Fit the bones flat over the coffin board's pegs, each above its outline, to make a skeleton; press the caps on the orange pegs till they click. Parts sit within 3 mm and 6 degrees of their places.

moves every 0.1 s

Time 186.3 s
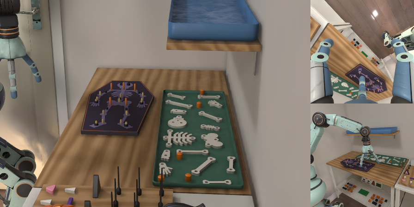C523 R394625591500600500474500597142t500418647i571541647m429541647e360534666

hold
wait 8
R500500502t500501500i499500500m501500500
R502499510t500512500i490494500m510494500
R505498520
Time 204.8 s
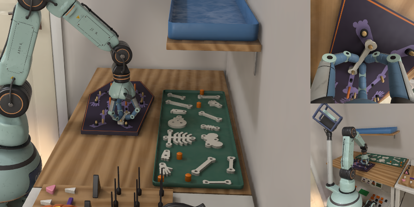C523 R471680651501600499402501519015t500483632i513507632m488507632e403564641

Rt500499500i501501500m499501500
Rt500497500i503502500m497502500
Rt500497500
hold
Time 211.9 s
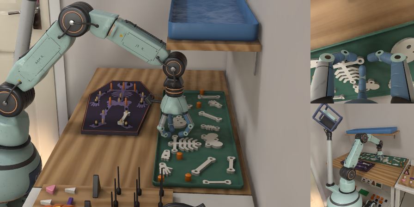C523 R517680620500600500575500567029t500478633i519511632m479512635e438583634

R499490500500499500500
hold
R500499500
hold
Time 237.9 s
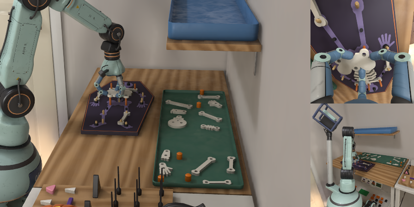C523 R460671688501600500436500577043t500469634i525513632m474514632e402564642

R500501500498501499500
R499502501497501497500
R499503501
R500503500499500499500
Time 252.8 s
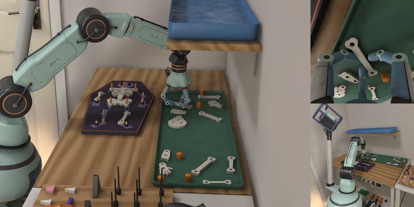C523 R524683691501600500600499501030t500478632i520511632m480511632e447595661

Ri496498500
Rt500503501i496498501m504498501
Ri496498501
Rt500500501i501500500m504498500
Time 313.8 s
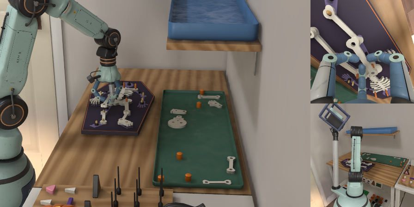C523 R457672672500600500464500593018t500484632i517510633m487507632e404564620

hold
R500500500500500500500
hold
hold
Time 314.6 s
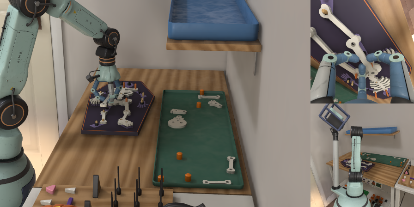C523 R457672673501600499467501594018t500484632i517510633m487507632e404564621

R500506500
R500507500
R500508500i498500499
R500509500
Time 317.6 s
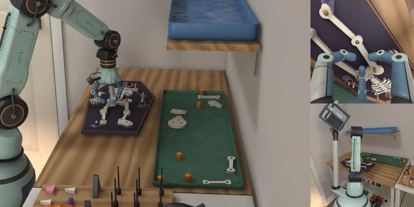C523 R458673671501600499468502595032t500476632i520512633m479511632e405565621

R523496470499502498500i498499499m502500500
R530500461499503497500i499499500m501500500
R533500457499503497500t500501499i498499499m501499499
R534500456498503497500t500503500i498499500m502499500
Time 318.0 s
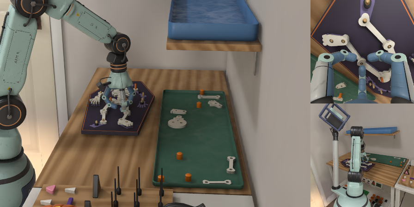C523 R472673654504600498472503596029t500477632i519511632m481511632e404565619

R535500455498503496500t500501500m501499500
R534500456498503496500i499499500m501499500
R533500455498504496500t500501500i499499500
R534502455498504496500t500501500m501499500
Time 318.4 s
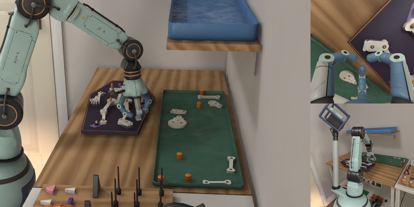C523 R487673634509599496477506597025t500479632i517510632m482510632e408566619

R534504456498503496500
R533504457498503497500i501501501m500500501
R533502456498503496500
R534501455498503496500
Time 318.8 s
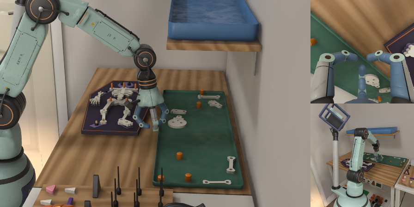C523 R502674615514599493482509598025t500479632i518510633m482510633e416569618

R533501457499504496500
R534501456499504496500
R534501456498503496500
R534501456498503496500
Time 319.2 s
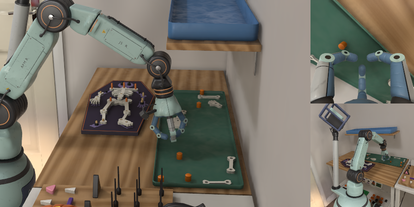C523 R517674596518598491487511599026t500479632i518510633m482510633e426575614

R534501456499503496500
R533501457499503496500
R533502456499504496500
R533503456499504496500
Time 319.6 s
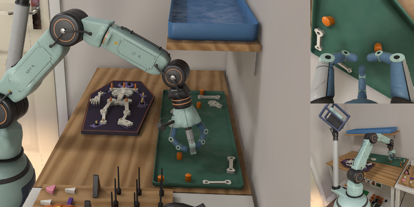C523 R532674577522597489493512599026t500479632i518510633m482510633e438584607

R534504457499503496500
R534503456498503496500
R534502456498503496500
R532501458499503496500
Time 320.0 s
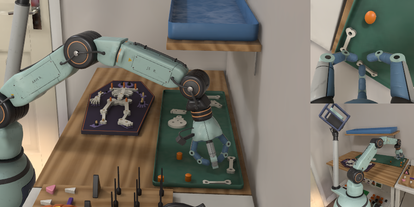C523 R547675558526596487498514599026t500479632i518510633m482510633e449598597

R532501459499503496500
R528501464499503496500
R520501475500502497500
R511499486500501498500
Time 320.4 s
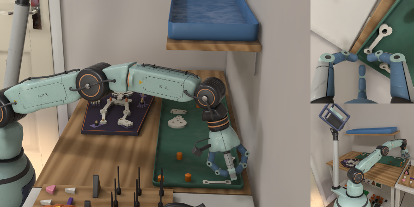C523 R557675544530594486502514599026t500479632i518510633m482510633e458620587

R505500494
hold
hold
R501504500499500499500
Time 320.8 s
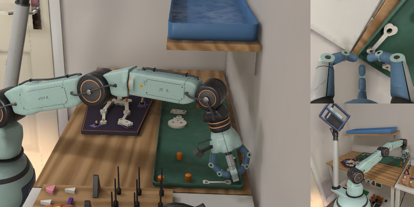C523 R558675543530594485502515599026t500479632i518510633m482510633e460624586

R501508499
R500509499
R500509500
R500506500
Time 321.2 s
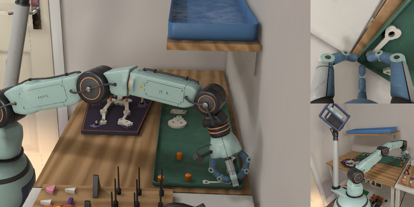C523 R558679543531594485502515599025t500479632i518510633m482510633e459622586

R500503500
R499502502
R497502505
R494501508
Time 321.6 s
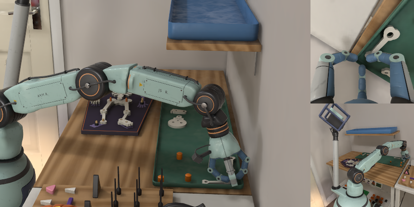C523 R557680544531594485502515599024t500479632i516509631m482510633e458620587

R491501511
R489501513
R489501513i503502502
R490501512
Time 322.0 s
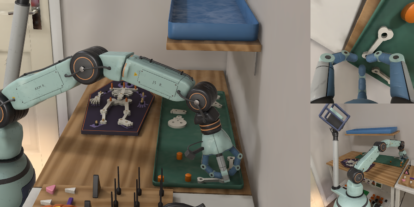C523 R552680550531594485503515599024t500479632i516509631m482510633e454608591

R490501512i504502502
R491500510i504502503
R493498508i502501501
R496495504i499500500
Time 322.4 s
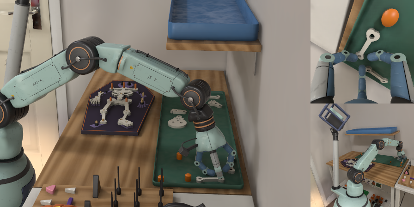C523 R549679554531594485502515599027t500479632i519511634m482510633e451602594

R497491502501500502500i498499499
R492491502503500507500
R485494504506499512500
R481498505508498516500
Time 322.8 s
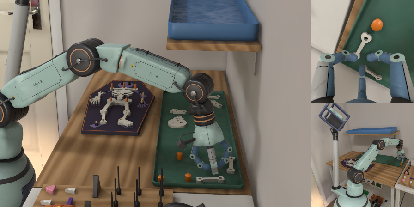C523 R544676555519598491500509600025t500479632i518510633m482510633e452603594

R479500506508497517500
R483501505507498514500
R488500503505499510500
R493500501503499506500
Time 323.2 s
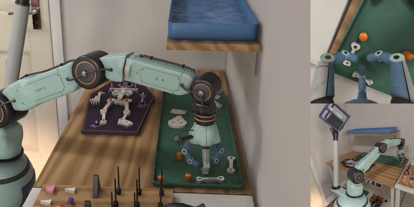C523 R537676557501600500496500600025t500479632i518510633m482510633e456612590

hold
hold
hold
R501497499
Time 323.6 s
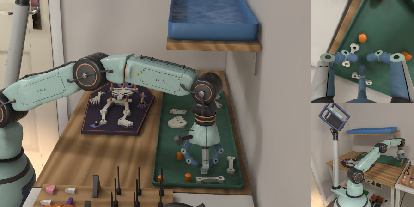C523 R536676557500600500496500600025t500479632i518510633m482510633e456613590

R502494498499500499500
R507496493496499499500
R511500489494498498500
R511509490495498498500
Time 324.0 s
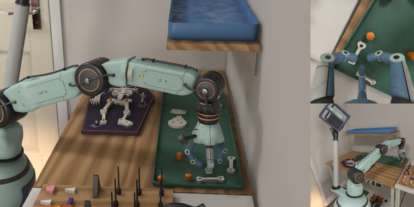C523 R540676554502600494494506600025t500479632i518510633m482510633e458617589

R507511493496499499500
R503508497
R501503499
hold
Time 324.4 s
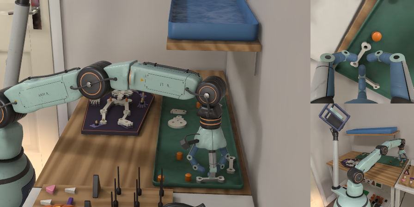C523 R541678552502600492494508599025t500479632i518510633m482510633e459619589

hold
R501503499
R501507499500499499500
R501510499
R500509500
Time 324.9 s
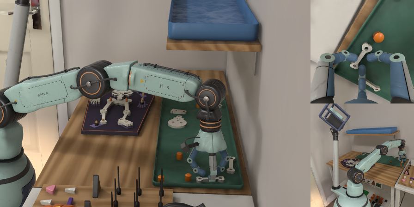C523 R542681552503600492493508599025t500479632i518510633m482510633e459619589

R500506502
R499502504
R498501507
R497501508501500501500t500500501
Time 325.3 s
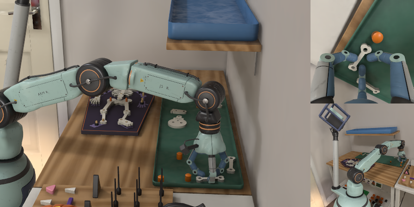C523 R541683554503600492493508599025t500479632i518510633m482510633e458617590

R497500508504500502500
R498500508505500502500
R498501506505500501500
R498501505504500501500
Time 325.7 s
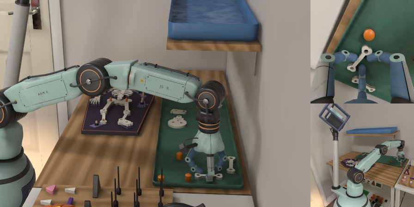C523 R540683557501600498493502600025t500479633i518510633m482510633e458617590

hold
hold
hold
R502499498500505500500
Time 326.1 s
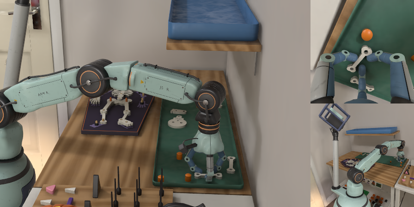C523 R540683558500600500493500600025t500479633i518510633m482510633e459618590

R504499496500509499500
R503501497500506499500
R501503499500502500500
R501503500
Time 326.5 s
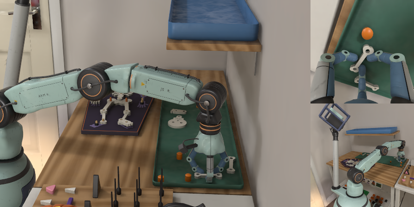C523 R541683557501600500501500600025t500479633i518510633m482510633e459621589

hold
R500502500
Rt500505500i496498500m504498500
hold
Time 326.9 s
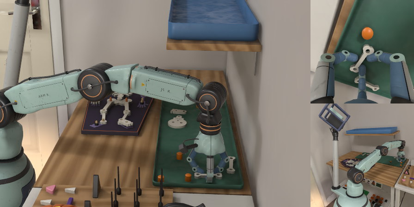C523 R541683557501600499501501600023t500481633i517510632m483510633e459621589

Ri496498500m504498500
Rt500504500i496498500m504498500
Ri496498500m504498500
Rt500498500i501500500m504498500
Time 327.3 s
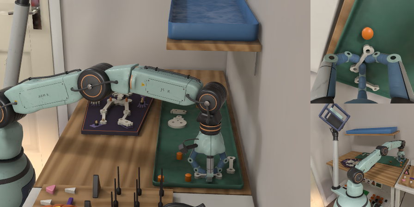C523 R541683557501600499501500600013t500485633i512508632m487508633e459621589

Rt500499500i500499500m500499500
Rt500501499i499498499m501499499
Rm499499499
hold
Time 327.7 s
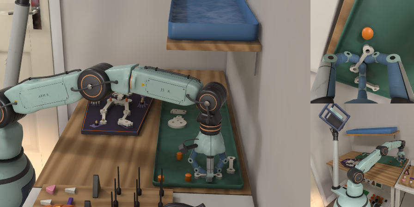C523 R541683557501600500501500600012t500485632i511507632m488507632e459621589

Rm500499500
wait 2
R500497500
R500492500
R499485501500501500500
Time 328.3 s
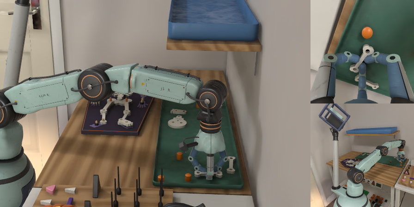C523 R541681557501600500502500600012t500485632i511507632m488507632e459621589

R498481505500502500500
R494486521500506500500
R488494537500511500500
R483496547500514500500
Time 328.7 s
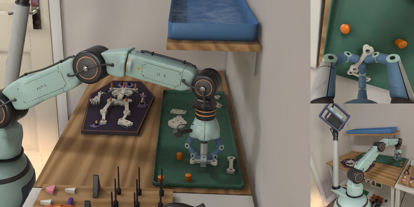C523 R537676568501600499514501599012t500485632i511507632m488507632e455609594

R482498549500515500500
R483500549500516501500
R483500550501516501500
R483499550501515500500
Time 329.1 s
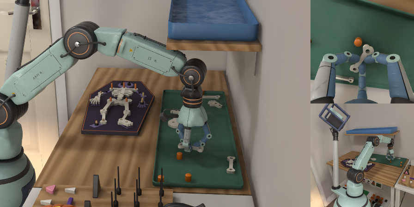C523 R529676590501600499537500593012t500485632i511507632m488507632e447593606

R483499550501515500500
R483500550500515501500
R483500549500516501500
R483499550501516500500
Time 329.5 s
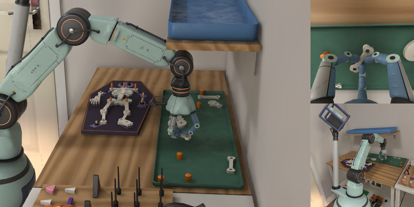C523 R521676612501600499558500582012t500485632i511507632m488507632e440585615

R483499550501516500500
R483500550501515501500
R483500550501515501500
R483500550500516500500
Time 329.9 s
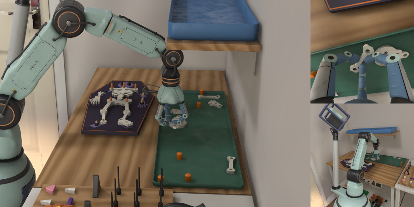C523 R513676634500600499575500566012t500485632i511507632m488507632e434580621

R483500550500516500500
R483500550501516501500
R483500549501515501500
R483500549501515500500
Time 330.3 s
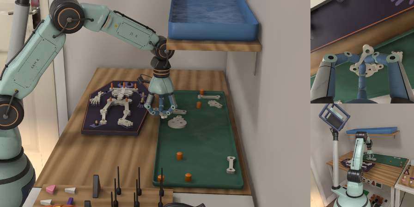C523 R506676656500600499588500547012t500485632i511507632m488507632e431579628

R483499549501516500500
R483498549500516501500
R483497549500515501500
R483495550501515500500
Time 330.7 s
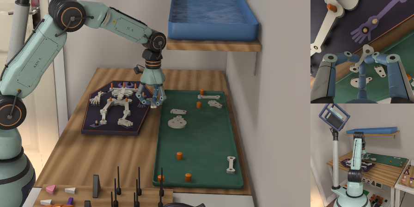C523 R498675677500600499597501525012t500485632i511507632m488507632e430579635

R483494550501515500500
R484496547501515500500
R485499544500514500500
R489502532500510500500
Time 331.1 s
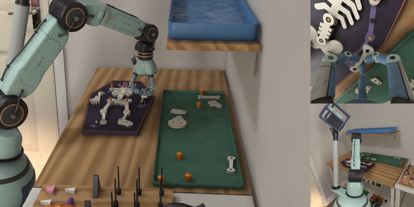C523 R491673697500600499600500504012t500485632i511507632m488507632e429581643

R493506520501507501500
R497504510
hold
hold
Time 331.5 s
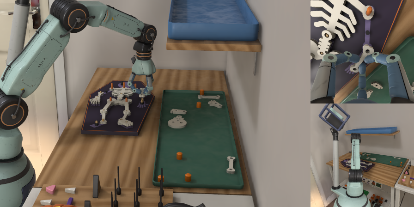C523 R489675701499600500600501499012t500485632i511507632m488507632e430582646

hold
R501501499
R501502498
R501503499
